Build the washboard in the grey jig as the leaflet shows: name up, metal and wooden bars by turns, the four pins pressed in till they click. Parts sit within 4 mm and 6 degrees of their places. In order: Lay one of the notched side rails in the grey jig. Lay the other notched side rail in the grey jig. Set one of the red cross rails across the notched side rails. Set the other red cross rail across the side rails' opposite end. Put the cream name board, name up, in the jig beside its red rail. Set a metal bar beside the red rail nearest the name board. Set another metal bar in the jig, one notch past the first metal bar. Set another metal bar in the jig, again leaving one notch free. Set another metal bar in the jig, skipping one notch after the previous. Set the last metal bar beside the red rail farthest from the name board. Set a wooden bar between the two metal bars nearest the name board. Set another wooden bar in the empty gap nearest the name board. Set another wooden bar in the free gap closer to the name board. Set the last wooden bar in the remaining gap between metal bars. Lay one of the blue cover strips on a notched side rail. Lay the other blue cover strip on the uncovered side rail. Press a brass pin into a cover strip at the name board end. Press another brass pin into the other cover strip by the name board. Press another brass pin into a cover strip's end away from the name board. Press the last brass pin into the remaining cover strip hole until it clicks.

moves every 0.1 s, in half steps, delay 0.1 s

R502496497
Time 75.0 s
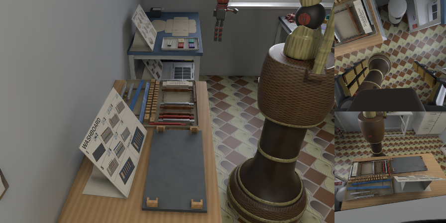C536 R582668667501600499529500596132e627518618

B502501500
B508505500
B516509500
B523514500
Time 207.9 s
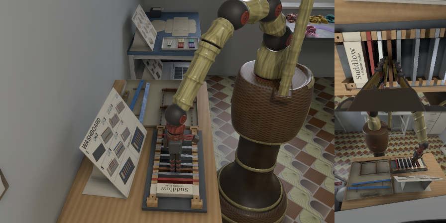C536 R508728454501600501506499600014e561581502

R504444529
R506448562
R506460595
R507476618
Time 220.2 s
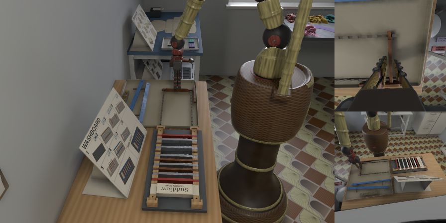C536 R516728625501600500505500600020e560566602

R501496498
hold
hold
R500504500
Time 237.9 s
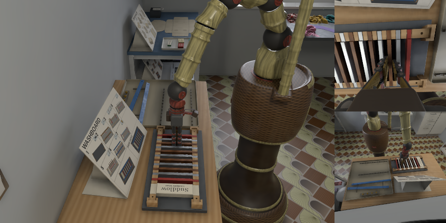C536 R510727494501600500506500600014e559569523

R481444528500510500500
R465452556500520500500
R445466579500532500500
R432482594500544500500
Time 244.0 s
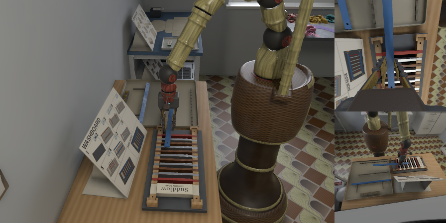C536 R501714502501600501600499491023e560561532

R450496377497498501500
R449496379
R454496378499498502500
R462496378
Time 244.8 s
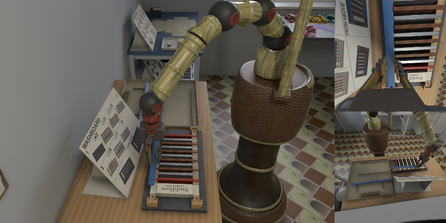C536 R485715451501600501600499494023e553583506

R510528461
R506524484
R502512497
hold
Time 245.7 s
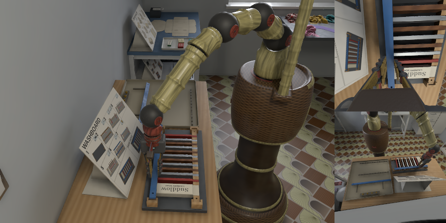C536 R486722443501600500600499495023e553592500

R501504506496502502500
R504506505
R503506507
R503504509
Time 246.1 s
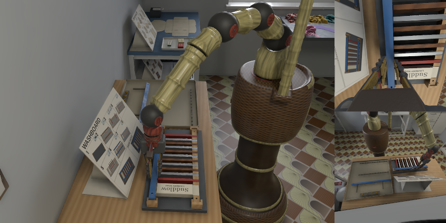C536 R486723444500600498600500494023e552592501

R503504507
R502502504
R503502502503500499500
R503500502
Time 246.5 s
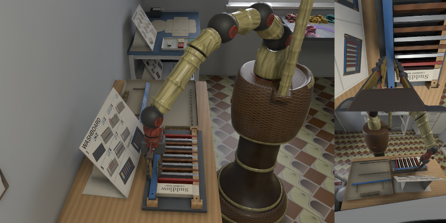C536 R486725444500600499600500494023e552593500

R503498499
hold
R501496498
hold
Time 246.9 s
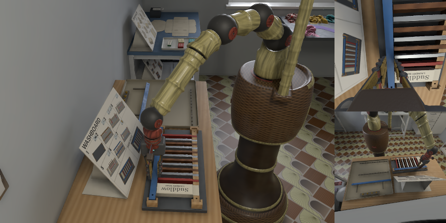C536 R486726444501600500600499494023e552594500

hold
hold
R502496501500500500515
R502496501500500500507
hold
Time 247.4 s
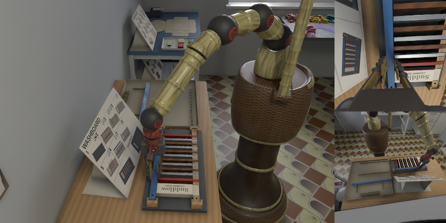C536 R486726444501600500600499494023e552594500

hold
hold
R503496502
hold
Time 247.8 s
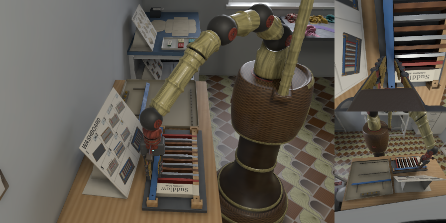C536 R485726444501600500600499494030e552594500

hold
hold
hold
hold
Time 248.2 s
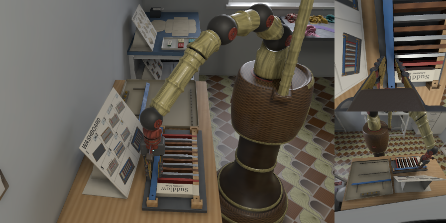C536 R486726444501600500600499494030e552594500

R505496503
hold
hold
hold
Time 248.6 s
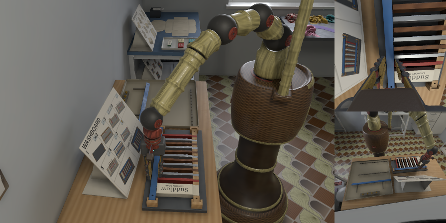C536 R486726444501600500600499494030e552594500

hold
R504476505
R504456515502500501504
R507446541
R513458574500500500500
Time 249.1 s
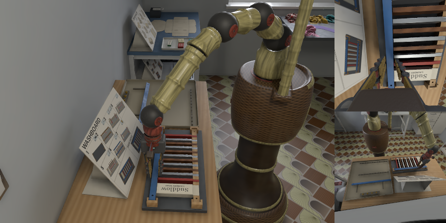C536 R486722445500600500600500494030e553590501

R513472603
R512482619
R510492629
R507496630
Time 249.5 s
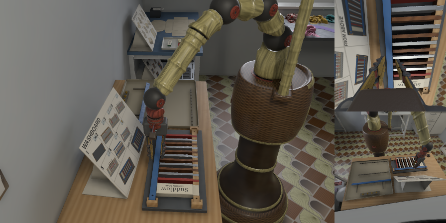C536 R488716465500600499600500494034e554577512

R504498630
R501496631
R497496633
R495496634
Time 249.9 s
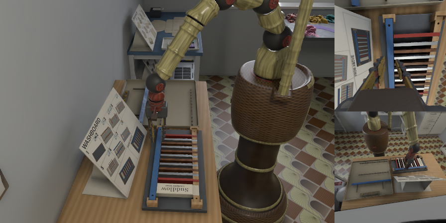C536 R488716493500600499600500494034e553569527

R490496633503498499500
R488498632
R482496630
R482496630
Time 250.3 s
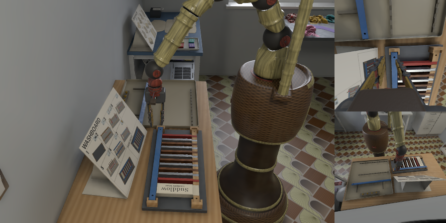C536 R486716521501600499600499495034e551565542

R478496630
R475496630
R471496630
R469496629
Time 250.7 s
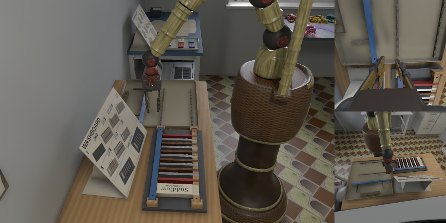C536 R481716549501600499600499495034e549565557

R465498628
R463500627
R464512618
R466522605
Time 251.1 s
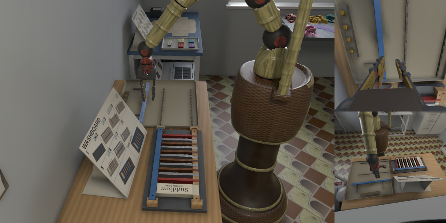C536 R473716576501600499600499495034e545569572

R474538579
R482548553
R492544526
R497530508
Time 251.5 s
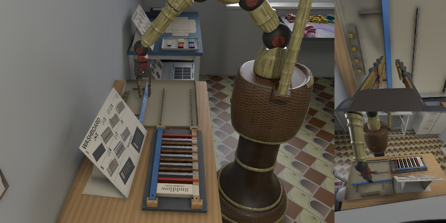C536 R467724593502600499600498495034e539579581

R500514500
hold
hold
hold
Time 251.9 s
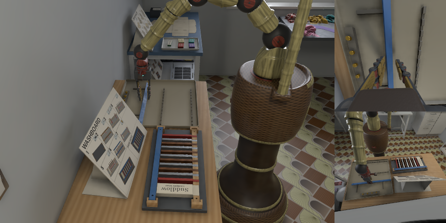C536 R467729594501600500600499495034e538582582

hold
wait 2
R501496498
hold
R502496501
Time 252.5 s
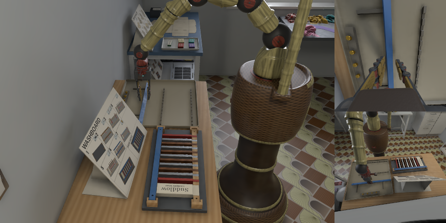C536 R466729594501600500600499495034e538582582

hold
R503498502
R503506502
R501516503
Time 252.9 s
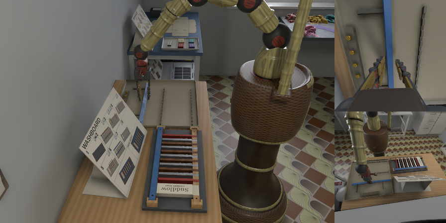C536 R466729594501600500600499495034e538582582

R501520503
R502518501
R503512502
R504504501
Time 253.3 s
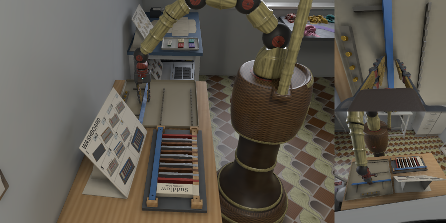C536 R466734594501600500600499495034e536585582

R506498502
R510498499
R512498501
R514500500
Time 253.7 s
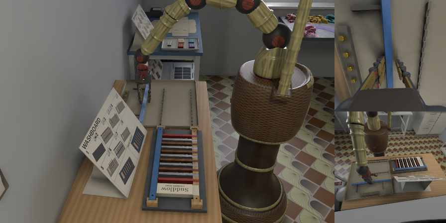C536 R467735594501600500600499495034e536586582

R516500501
R516500501
R512496501
R510496499
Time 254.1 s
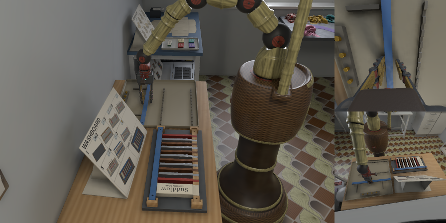C536 R470735594501600500600499495034e537585583

R504496501
R500494500
R496488499
R493482493
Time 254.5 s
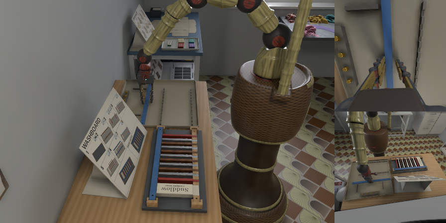C536 R470735594501600500600499495034e537584582

R495482475
R496484456
R499488437
R499492427
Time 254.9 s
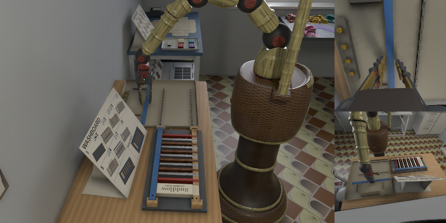C536 R468732588501600500600499495034e537583579

R499496430
R499496441
R500498461
R501498481
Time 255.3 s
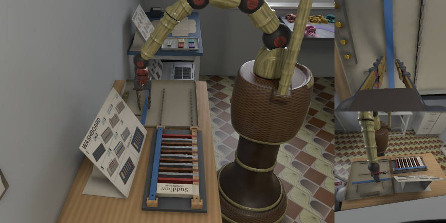C536 R468732573501600500600499495034e537582571

R502496494
hold
hold
hold
R505498496
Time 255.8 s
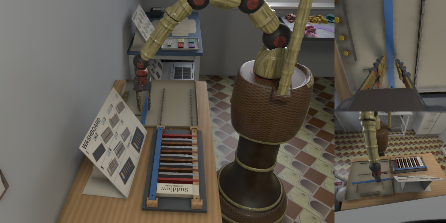C536 R468732572501600500600499495034e537582569

R506500492
R504504493
R504506498
R502508501
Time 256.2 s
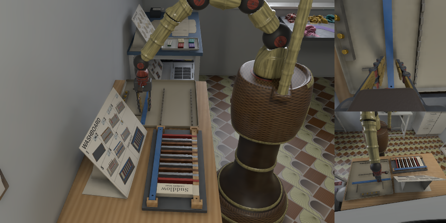C536 R468732570501600500600499495034e537582568

R502510501
R502506501
R504502501
hold
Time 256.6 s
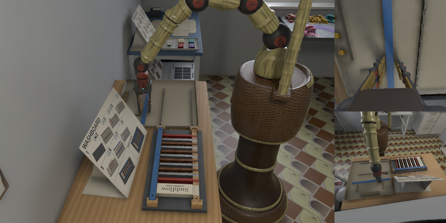C536 R468735570501600500600499495034e536584568

hold
hold
R502496501500500500477
hold
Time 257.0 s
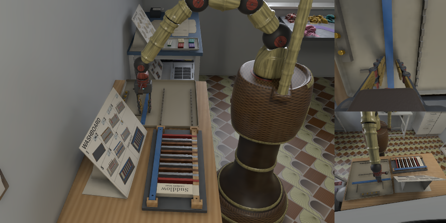C536 R468735570501600500600499495034e536584568

hold
hold
hold
hold
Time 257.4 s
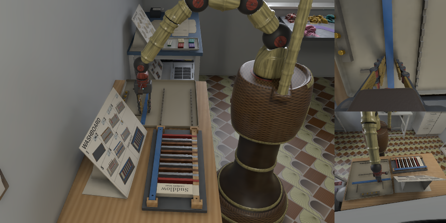C536 R468735570501600500600499495028e536584568

hold
hold
hold
hold
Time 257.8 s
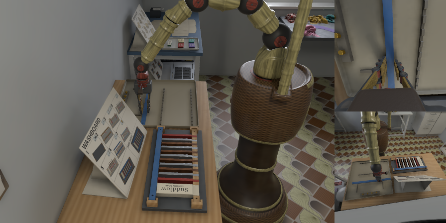C536 R468735570501600500600499495023e536584568

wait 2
R502474501
R503448499
R508422491
R521412476
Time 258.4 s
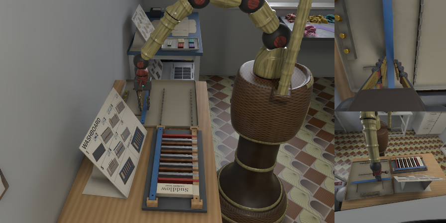C536 R468729570500600500600500495023e538581568

R539420442
R556438410
R566466390
R568484382
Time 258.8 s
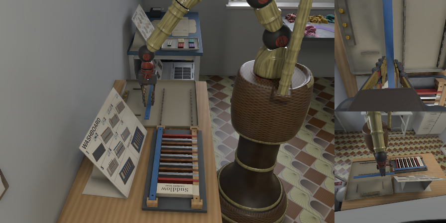C536 R477714556500600500600500495023e547567562

R570496378
R567496379
R569498380
R567498379
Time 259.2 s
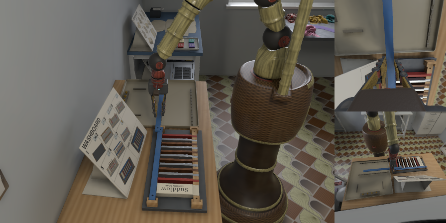C536 R491713530500600501600500495023e554561548

R565498375
R563498374
R560498374
R560498374
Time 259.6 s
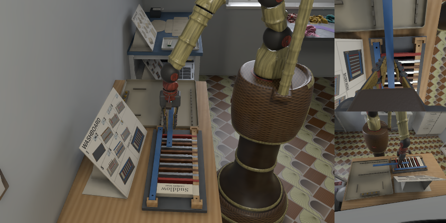C536 R505713503500600501600500495023e561559533

R559498373
R557498372
R554498373
R551498373
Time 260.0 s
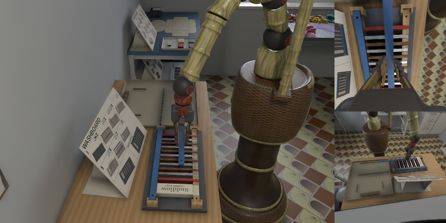C536 R517713477500600501600500495023e568561519

R548500375
R545506383
R535516401
R527526424
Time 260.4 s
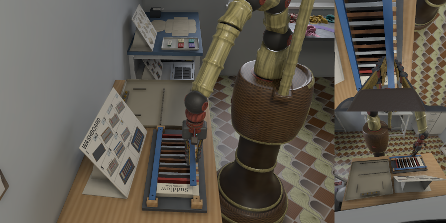C536 R526714451500600501600500495023e573566505

R517532456
R508528481
R502516497
hold
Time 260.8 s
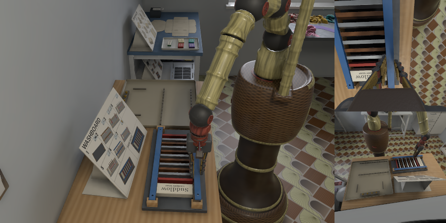C536 R529721442501600501600499495023e574572497

hold
hold
R502500504499502502500
R499502504497502501500
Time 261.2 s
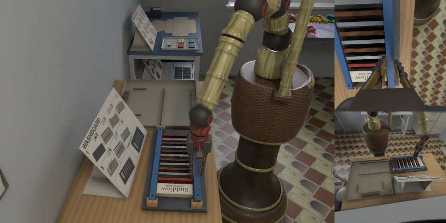C536 R529722442500600500600500495023e574573497

R501506506496500499500
R502508504497500501500
R503508507
R504504508
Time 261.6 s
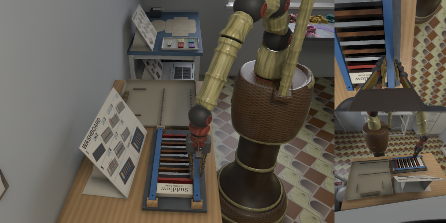C536 R528724443500600498600500494023e573573498

R503502507
R503502502500500500500
R502502501
R502502501502500501500
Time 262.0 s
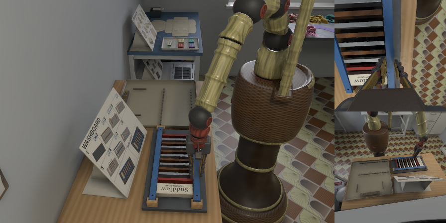C536 R529725444500600499600500494023e573574497

R503498499500500500500
R504496498
hold
hold
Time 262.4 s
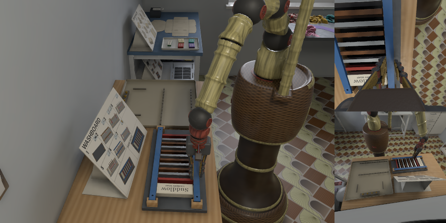C536 R529726444500600499600499494023e573575497

hold
R502498501500500500514
R502498501500500500507
hold
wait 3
